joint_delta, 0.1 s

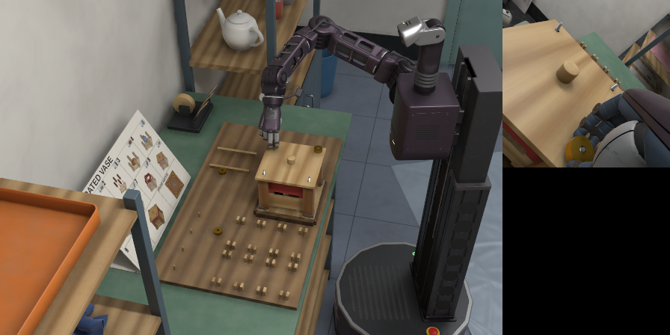R joints 110 34 -106 98 121 -50 -27, 484 -7 186, 0 -2 -100, 16 99 -2, 17, tips 12 25 104, 20 55 105, 4 54 105, -8 34 52, -17 33 47. Torso joints 616. Base. Camera 491 1536 1468, 3 -74 -67, -100 -1 -4

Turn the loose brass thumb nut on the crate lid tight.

R622482355601346645881485t503524490i498486495m500487494r499500498l500500498 B500500500
